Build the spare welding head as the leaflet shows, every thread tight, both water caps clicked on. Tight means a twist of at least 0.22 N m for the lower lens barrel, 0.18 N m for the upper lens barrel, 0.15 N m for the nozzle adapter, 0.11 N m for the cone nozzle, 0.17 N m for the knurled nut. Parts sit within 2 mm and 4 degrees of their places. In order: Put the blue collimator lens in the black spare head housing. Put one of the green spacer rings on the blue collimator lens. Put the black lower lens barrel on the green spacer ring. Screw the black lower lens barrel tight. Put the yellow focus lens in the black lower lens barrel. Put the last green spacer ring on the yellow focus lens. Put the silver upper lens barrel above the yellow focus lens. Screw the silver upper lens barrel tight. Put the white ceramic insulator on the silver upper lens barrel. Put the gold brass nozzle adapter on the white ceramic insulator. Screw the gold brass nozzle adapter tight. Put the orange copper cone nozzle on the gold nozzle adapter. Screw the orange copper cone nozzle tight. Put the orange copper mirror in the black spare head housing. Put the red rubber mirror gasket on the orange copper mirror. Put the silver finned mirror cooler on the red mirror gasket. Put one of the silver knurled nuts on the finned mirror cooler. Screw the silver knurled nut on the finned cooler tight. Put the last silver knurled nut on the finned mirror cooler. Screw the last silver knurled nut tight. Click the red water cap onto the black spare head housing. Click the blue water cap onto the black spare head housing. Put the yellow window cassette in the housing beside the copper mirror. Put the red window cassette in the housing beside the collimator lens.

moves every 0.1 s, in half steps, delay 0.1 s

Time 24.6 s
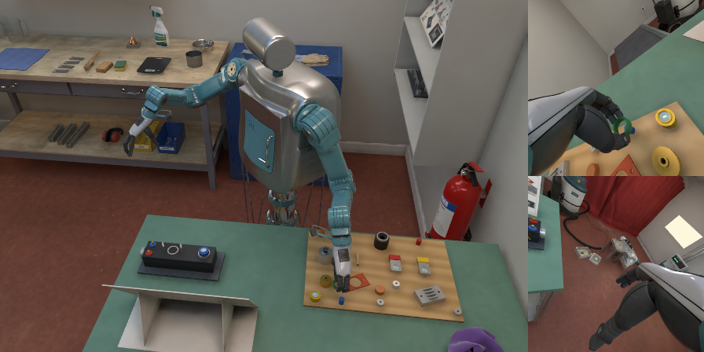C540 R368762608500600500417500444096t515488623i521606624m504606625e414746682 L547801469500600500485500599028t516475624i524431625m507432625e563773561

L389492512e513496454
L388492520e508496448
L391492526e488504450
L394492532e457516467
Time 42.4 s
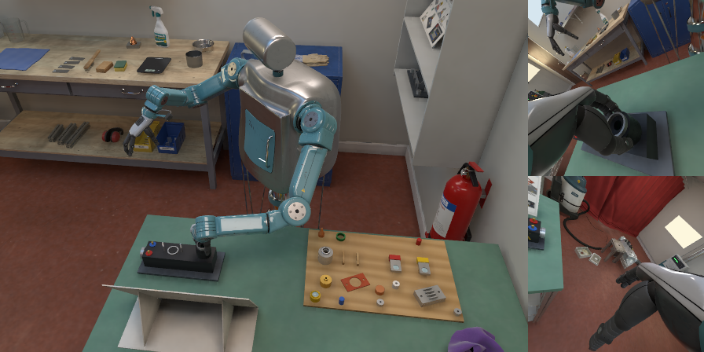C540 R368762608500600500417500444096t515488623i521606624m504606625e414746682 L435797506500600500543500410045t516483624i524423625m506423625e511747498

hold
hold
hold
L500502500500498497500t500481497i499509499m500508499
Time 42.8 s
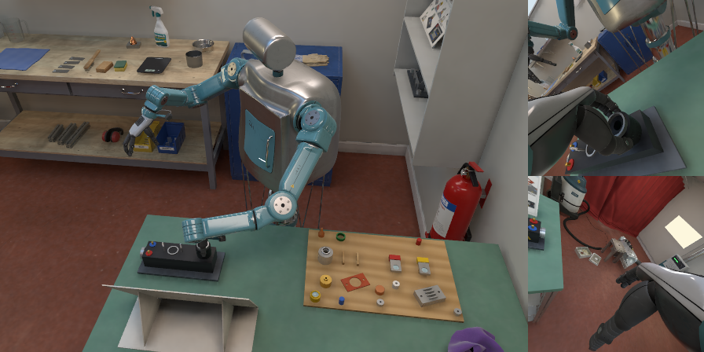C540 R368762608500600500417500444096t515488623i521606624m504606625e414746682 L435797506499600500515500401045t516483624i524423625m506423625e503744500

L500502500500494497500t500494500i500503500m500503500
L498502499500486500500t500501500i500499500m500499500
L498502499500476500500t501501500i500499500
L498504499500448500500t501501500i500498500m500498500
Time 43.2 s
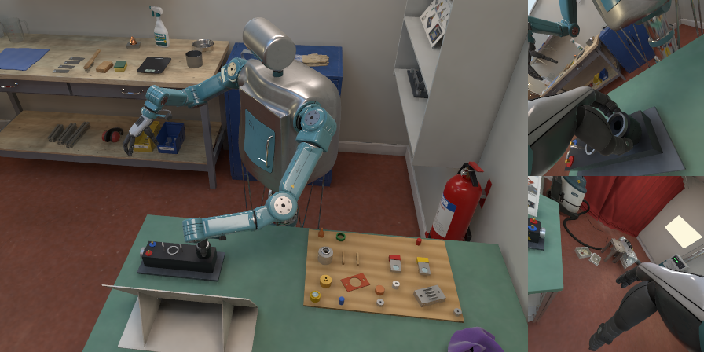C540 R368762608500600500417500444096t515488623i521606624m504606625e414746682 L435797506500600500520500402047t515484625i525423625m506422625e504744499

L498502499500422500500t501502500i500498500m500498500
L500500500500406500500t500503500i499497500
L502500501499400502500m500499500
L502500501499400502500i500499500
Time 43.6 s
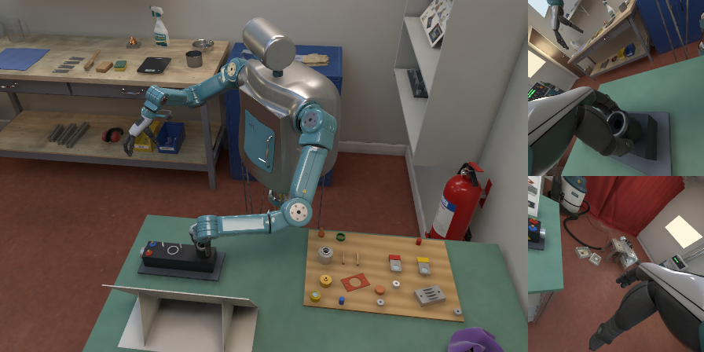C540 R368762608500600500417500444096t515488623i521606624m504606625e414746682 L435797506501600500565499424052t516486625i525420625m506420625e517750498

L500500500502400501500i500501500e557534521
L499500502502400501500i500501500
L499500502502400501500t500499500
L499500502499400502500
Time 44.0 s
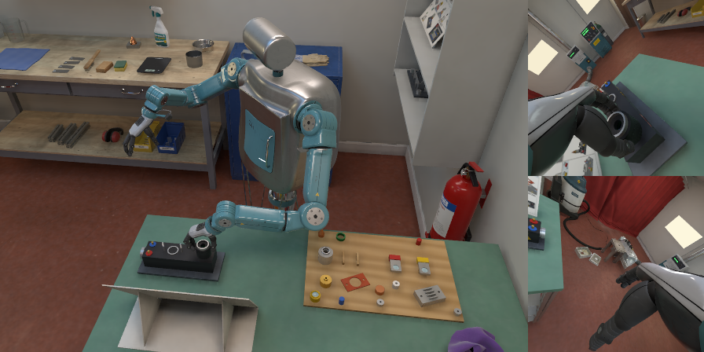C540 R368762608500600500417500444096t515488623i521606624m504606625e414746682 L435797506501600500599499488054t515488625i524419625m506419625e530757502

L499500502498398499500
L500500500498398499500
L500500500498398499500
L499502502498398499500
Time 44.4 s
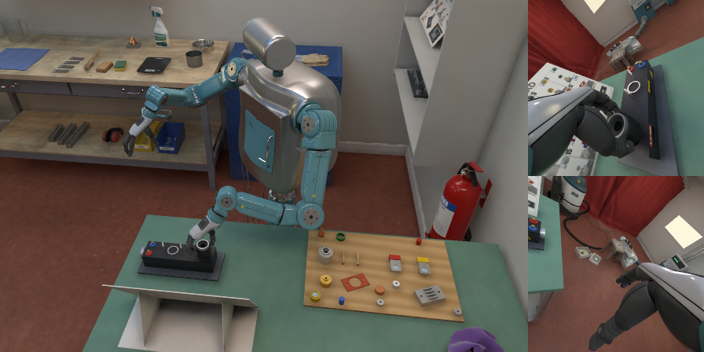C540 R368762608500600500417500444096t515488623i521606624m504606625e414746682 L435797506500600500582500558054t515488625i524419625m506419625e526766514

L499502502500398497500
L499502502500400497500
L499500502500400497500t500498499
L500502503500400497500e413474546
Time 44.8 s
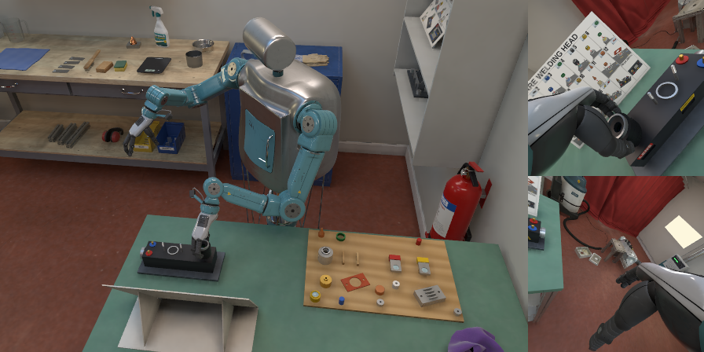C540 R368762608500600500417500444096t515488623i521606624m504606625e414746682 L435797505499600501521500598054t515488625i524419625m506419625e511770530

L499500502500406497500e414470555
L500500503500440497500
L501502506500478497500t501498500
hold
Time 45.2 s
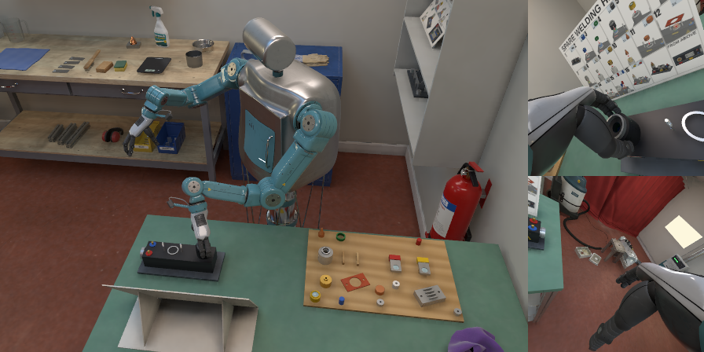C540 R368763608500600500417500444096t515488623i521606624m504606625e414746682 L435797506500600501460499592053t515487624i524419625m506419625e495765541

Lt500500501
L499500502
hold
hold
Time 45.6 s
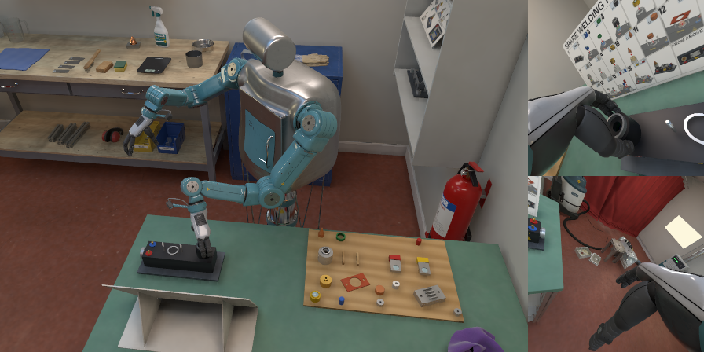C540 R368762608500600500417500444096t515488623i521606624m504606625e414746682 L435797506500600500459500591053t515487624i524419625m506419625e495765541

L500500503
hold
hold
hold
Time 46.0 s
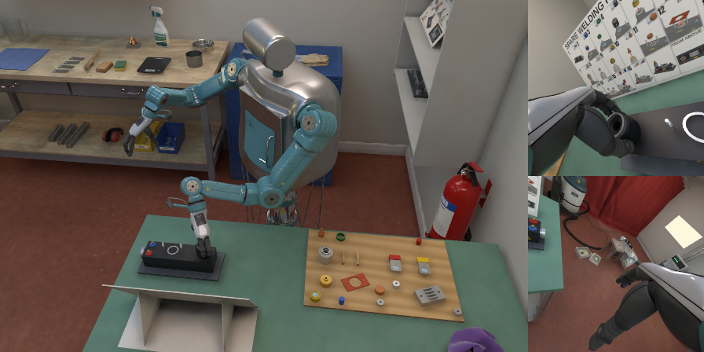C540 R368762608500600500417500444096t515488623i521606624m504606625e414746682 L435797506500600500459500591053t515487625i524419625m506419625e495765541

L500500500500504500500t500495500i500505500m500505500
L498500499500512500500
L500500497500538500500i500505500m500501500e536510460
L498500499502566501500t500496499i500502499m500502499e561518438
L503502500502588501500t501487498i499505499m500506498
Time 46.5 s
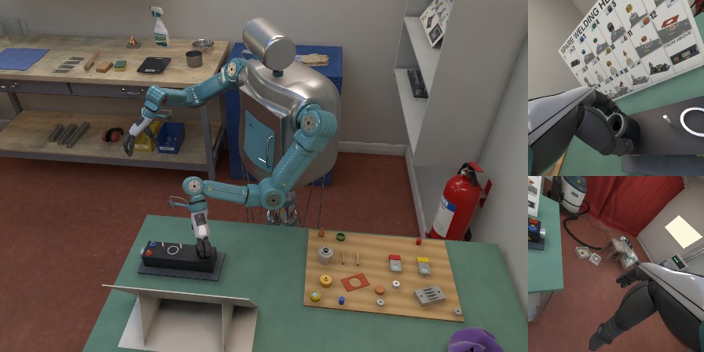C540 R368762608500600500417500444096t515488623i521606624m504606625e414746682 L435797506500600500471500596048t515485625i524423626m506421626e498766538

L503502500500600500500t501478496i499508499m500510498
L503500500500604500500t500476495i499510499m500510498
L501500498500604500500t499475494i499511498m500512497
L501500496500606500500m500512497
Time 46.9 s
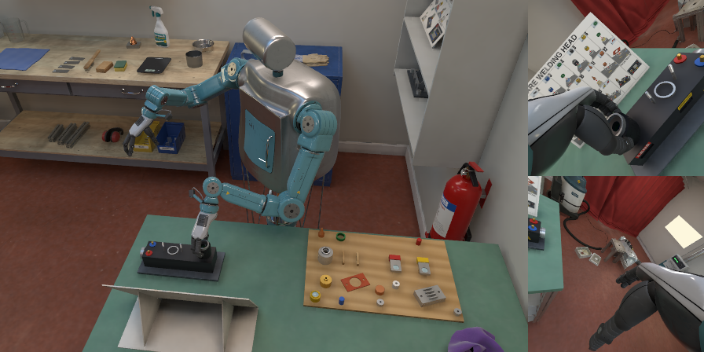C540 R368762608500600500417500444096t515488623i521606624m504606625e414746682 L435797506500600500539500592045t517483625i524424625m506423625e515770525

L501500496502606501500i499511498
L501500496502606501500t498476494
L501500496502606501500
L499500494502604501500
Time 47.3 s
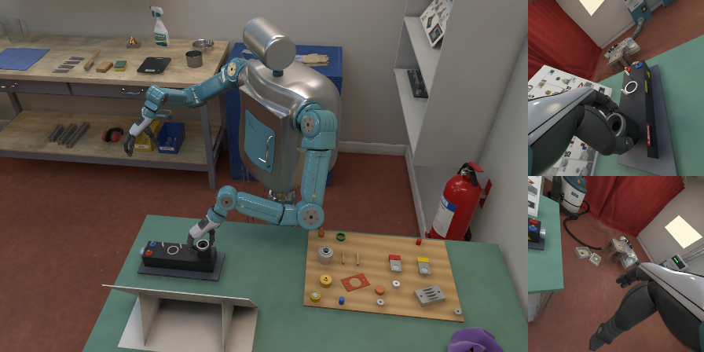C540 R368762608500600500417500444096t515488623i521606624m504606625e414746682 L435797507501600500592499539044t517483624i524425625m506423625e528764510

L499500494502604501500
L498500493500604500500
L498500493500604500500
L495500494502606501500
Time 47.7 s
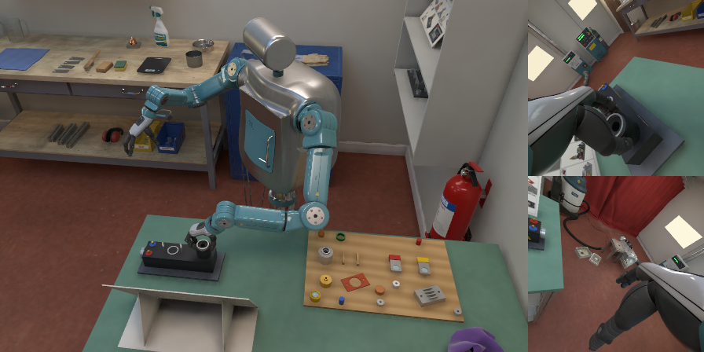C540 R368762608500600500417500444096t515488623i521606624m504606625e414746682 L435797507501600500593499464044t516483624i524425625m506423625e528753498

L495500494502606501500
L494500495500606500500
L492500497500598500500
L494498498500564500500
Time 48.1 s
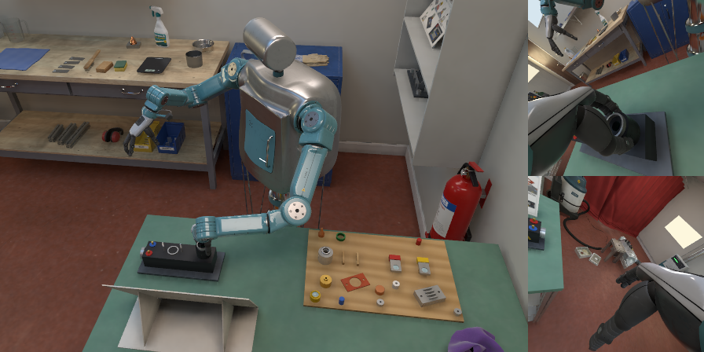C540 R368762608500600500417500444096t515488623i521606624m504606625e414746682 L436797506500600500542500409044t517483624i525425625m507423625e511746497

hold
hold
Lt496476494
L500500500500500500500
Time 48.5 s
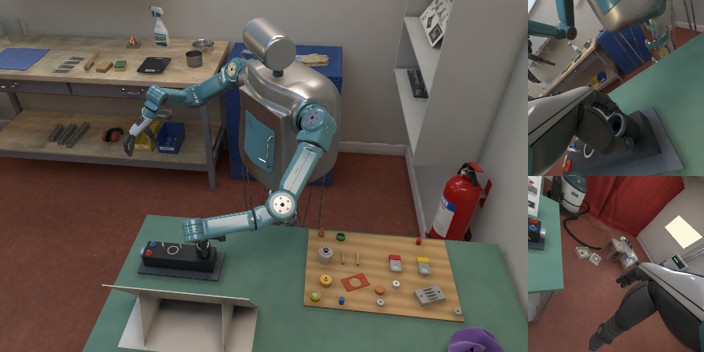C540 R368762608500600500417500444096t515488623i521606624m504606625e414746682 L436797506501600500515500401044t517483624i525425625m507423625e502743499

hold
L497500500
hold
L500500500
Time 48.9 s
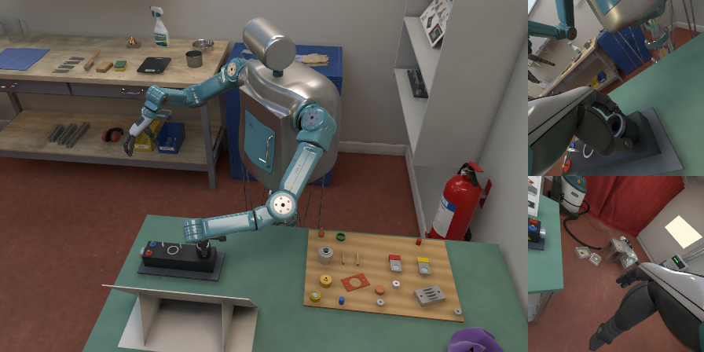C540 R368762608500600500417500444096t515488623i521606624m504606625e414746682 L436797506501600500515500401044t515483624i524425625m506423625e503743499

hold
hold
Lt501476495
Lt501477495i499509498
L496500499500498500500t500489498i499504499m500506499
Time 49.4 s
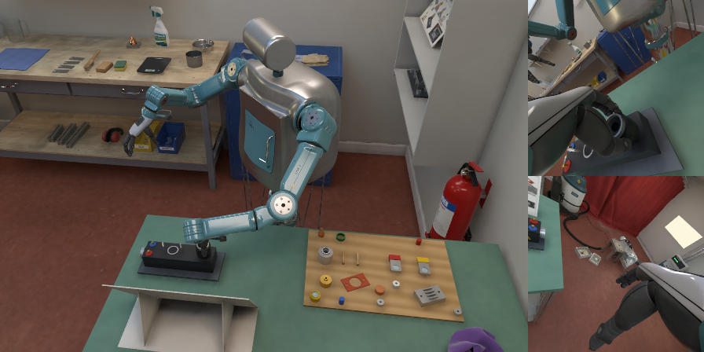C540 R368762608500600500417500444096t515488623i521606624m504606625e414746682 L436797506501600500515500401044t514483624i524425625m506423625e503743499

L491500498500494500500t500500499i500499500m500500501
L490500500499490502500t500501500m500499500
L493500499499484502500t499501500i500499500m500499500
L497500500500460500500t499501500i500499500m500498499
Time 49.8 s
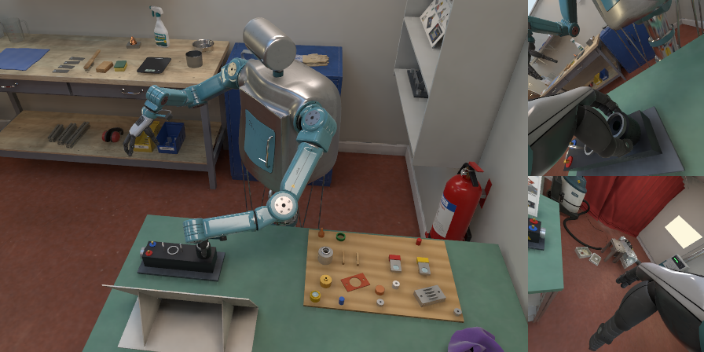C540 R368762608500600500417500444096t515488623i521606624m504606625e414746682 L435797506500600500520500402048t515485624i525423625m507421625e503743499

L500500500500430500500t499502500i500497500m500496500
L501500498500410500500m500498500
L503500500500402500500t500502500
L502500501500400500500m500501500
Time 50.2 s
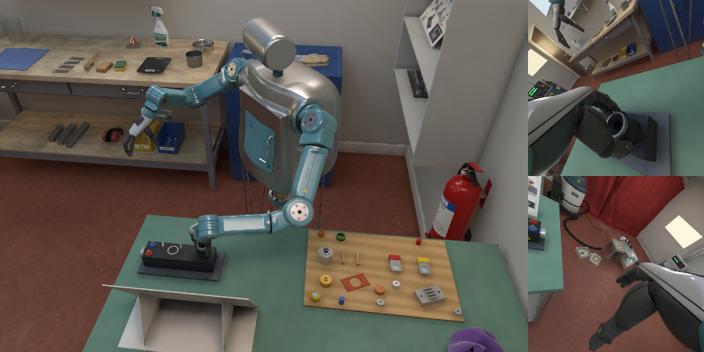C540 R368762608500600500417500444096t515488623i521606624m504606625e414746682 L435797506501600500567499426053t513487624i525420625m507419625e516748497

L500500500499400502500t501500500i499499500
L500500500500400503500
L499500502502400501500
L499500502500400500500
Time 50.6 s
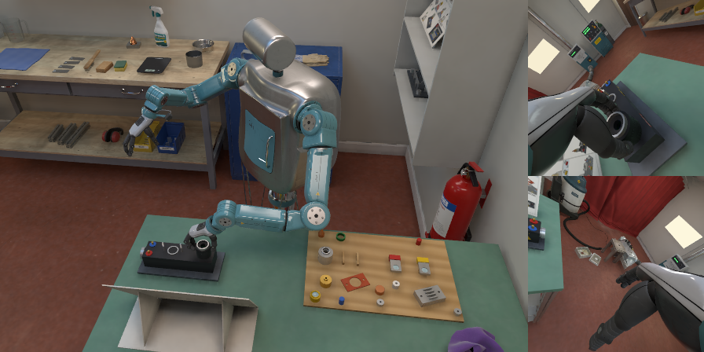C540 R368762608500600500417500444096t515488623i521606624m504606625e414746682 L435797506500600500599500489054t514488624i524419625m507419625e530754498

L500500500500398500500
L500502500500398500500
L500502500498398499500t501500500
L500502500498398499500
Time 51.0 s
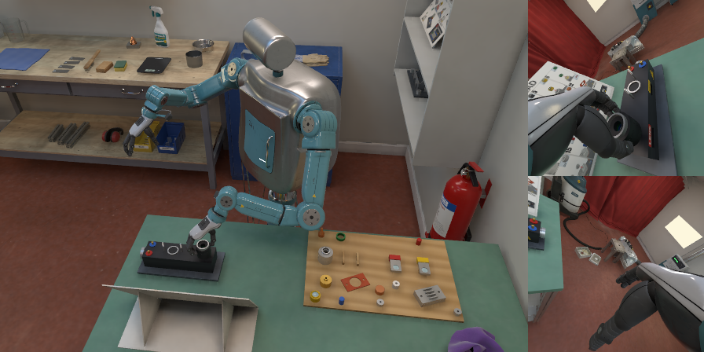C540 R368762608500600500417500444096t515488623i521606624m504606625e414746682 L435797506500600501581500559054t514488624i524419625m507419625e528763509

L500502500500398497500
L500502503500398497500
L500500503500398497500
L500502503500400497500
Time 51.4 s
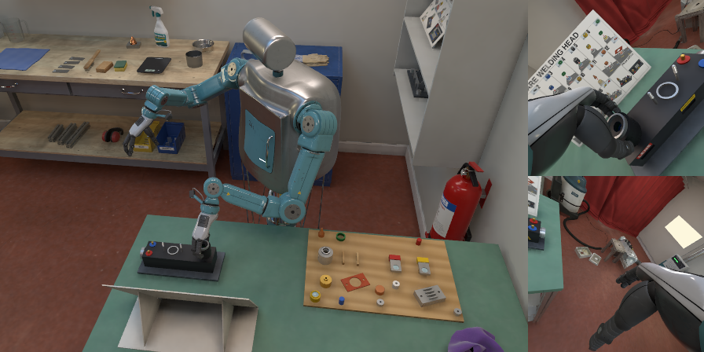C540 R368762608500600500417500444096t515488623i521606624m504606625e414746682 L435797506499600501519500598054t515488624i524419625m507419625e513769525

L499500502500400497500e407478580
L500500503500426497500e425478576
L502502507501466496500
L502502504
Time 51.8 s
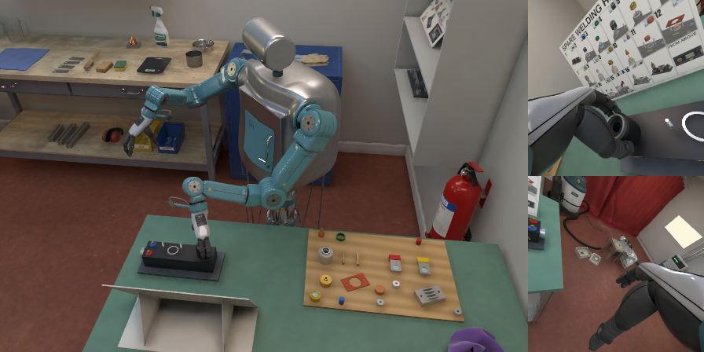C540 R368762608500600500417500444096t515488623i521606624m504606625e414746682 L435797506499600500460499592054t515488624i524419625m507419625e497766540

hold
Lt500499500i500501500
Lt500494500i500505500m500505500
L499500502500506500500
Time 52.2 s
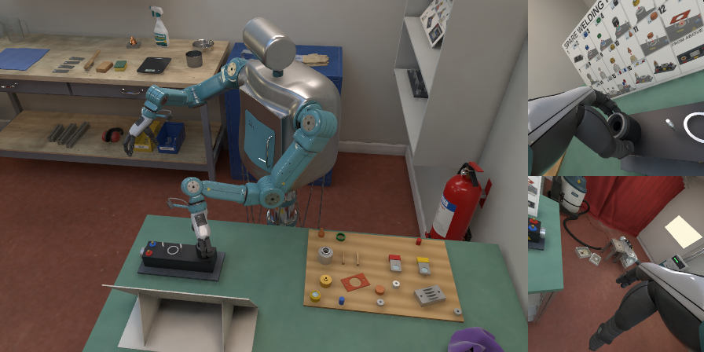C540 R368762608500600500417500444096t515488623i521606624m504606625e414746682 L435797506500600500459500591053t515488624i524420625m507419625e495765541

L497500500500526500500i500505500m500505500e523510470
L499500502500556500500t500496500i500502500m500502499e550516442
L500500500500582500500t501487498i499506499m500506498
L500500500500598500500t502478496i499510498m500510497
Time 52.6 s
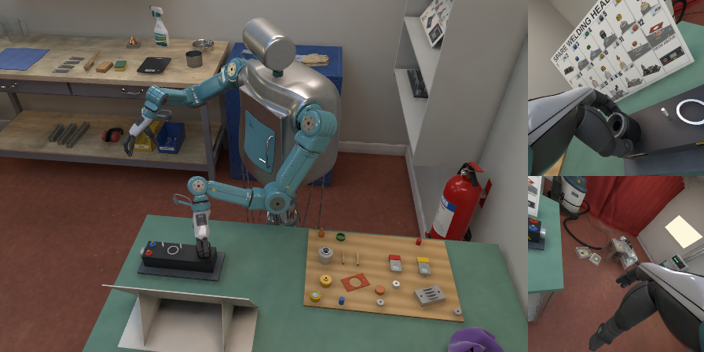C540 R368762608500600500417500444096t515488623i521606624m504606625e414746682 L435797506500600500486500599048t515485624i524422625m506422625e500767536

L500500500500602500500t502476495i499511498m500511497
L500500500502604501500t502476495i499512498m500512497
L498500499502606501500
L498500499502606501500
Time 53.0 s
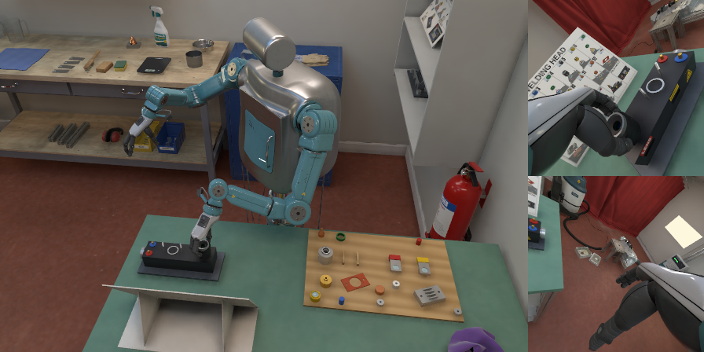C540 R368762608500600500417500444096t515488623i521606624m504606625e414746682 L435797506500600500557500582045t515483624i524423625m506423625e518770523

L500500500500606500500
L500500500502604501500
L498500499503604500500
L498500499503606500500
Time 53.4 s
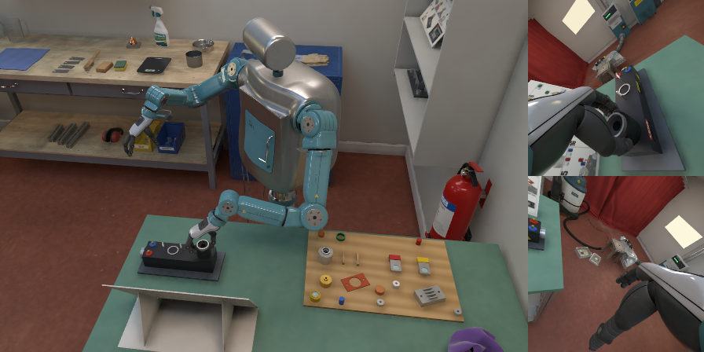C540 R368762608500600500417500444096t515488623i521606624m504606625e414746682 L435797506501600500598500519045t515484624i524424625m506423625e530763508

L498500499502604501500
L498500499502604501500
L498500499502604501500
L498500499503606500500
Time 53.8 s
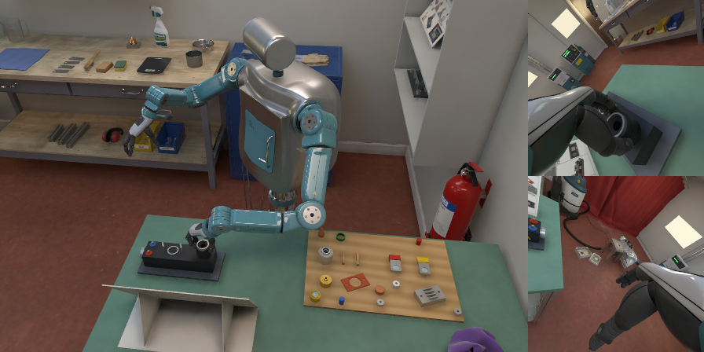C540 R368762608500600500417500444096t515488623i521606624m504606625e414746682 L435797506500600499583499445045t516484624i524424625m507424625e526752497

L498500499501606498500
L497500500500604500500t500476495
L499498502500578500500
L500498500500538500500
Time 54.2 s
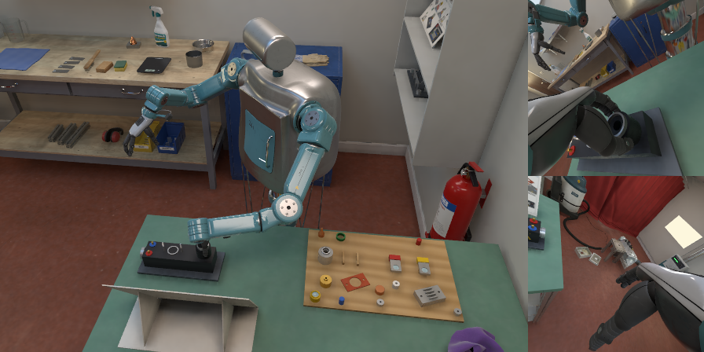C540 R368762608500600500417500444096t515488623i521606624m504606625e414746682 L435797506500600500524500403045t517484624i524424625m507424625e507745498

hold
hold
L497498500
hold
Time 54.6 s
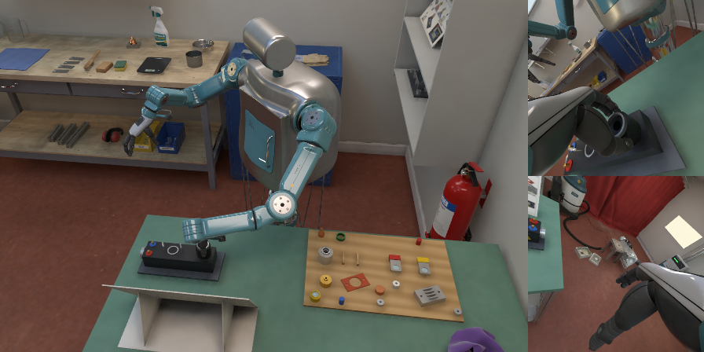C540 R368762608500600500417500444096t515488623i521606624m504606625e414746682 L435797506500600500515500401045t516484624i524424625m507424625e503743499

Lt499483497i499508499m500508498
L498498499500496500500t500495500i500502500m500502500
L498498499500492500500t500501500i500499500m500499500
L500500500500486500500t500501500i500499500m500499500
L500500500500474500500t500502500i500498500m500498500
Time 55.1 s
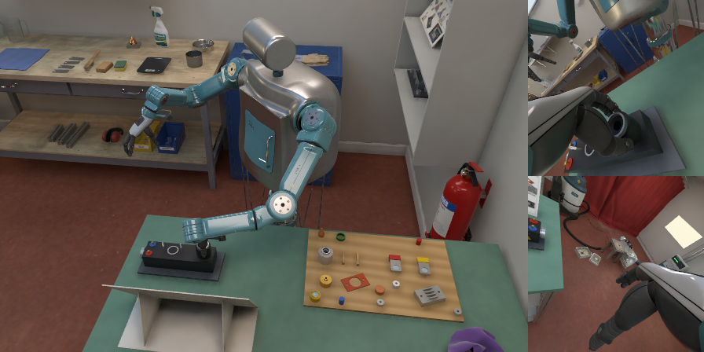C540 R368762608500600500417500444096t515488623i521606624m504606625e414746682 L435797506500600500518500402048t516485624i524422625m507423625e503743499

L502500501500446500500t500502500i500498500m500498500
L503502500500418500500i500498500m500498500
L503502500500404500500
L500500500500400500500m500499500
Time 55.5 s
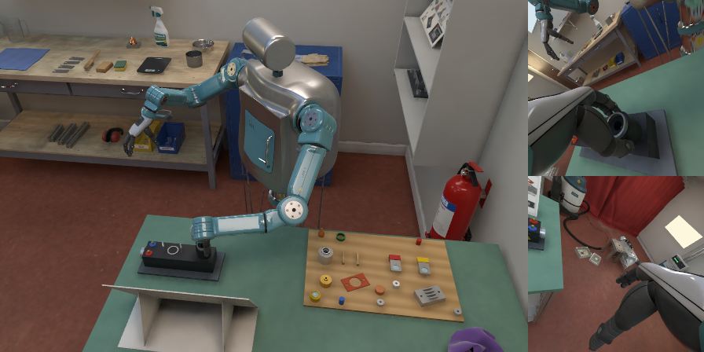C540 R368762608500600500417500444096t515488623i521606624m504606625e414746682 L435797506500600499553499415052t516487624i524420625m507420625e514747497

L500500500502400501500
L500500500502400501500t499500500e554532519
L500500503502400501500
L500500503500400500500
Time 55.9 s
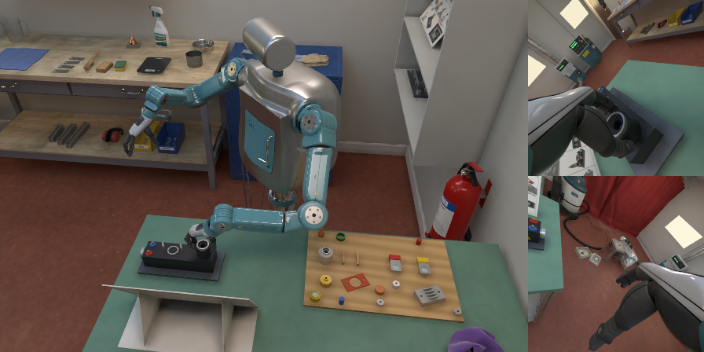C540 R368762608500600500417500444096t515488623i521606624m504606625e414746682 L435797506501600500596499472053t516487624i524420625m507420625e529753498

L500500500500400500500
L498500499500398500500
L500502500498398499500
L499502502498398499500
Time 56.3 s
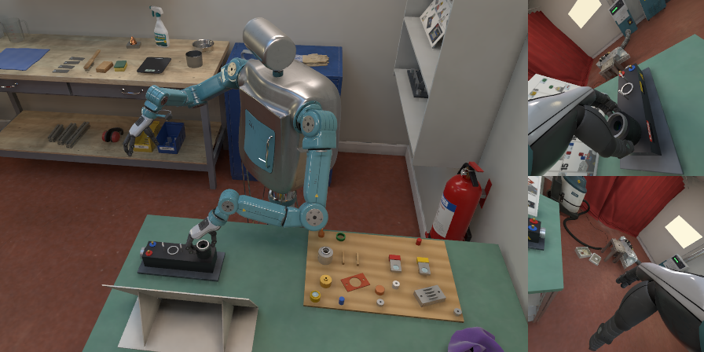C540 R368762608500600500417500444096t515488623i521606624m504606625e414746682 L435797506500600501590500543053t515488624i524420625m507420625e529763508

L499502502498398499500
L502502501500398497500
L502502501500400497500
L500502503500400497500
